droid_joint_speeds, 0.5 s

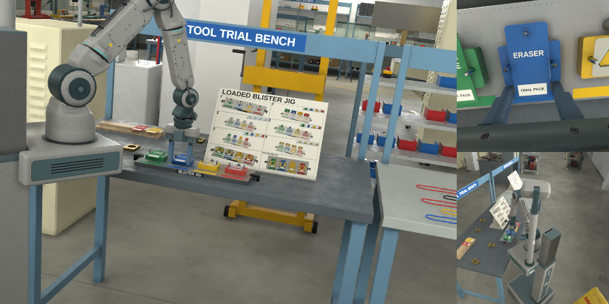R joints 5 36 -1 127 3 17 -44, 450 -43 880, 0 0 -100, 57 -82 -1, 53. Torso joints 592. Base. Camera -677 -1470 1423, 66 70 -26, 74 -66 11

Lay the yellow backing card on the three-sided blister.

[-0.13, -0.17, -0.02, -0.03, 0.00, 0.20, 0.11, 0.49, 0.000, 0.000, 0.000, 0.000]
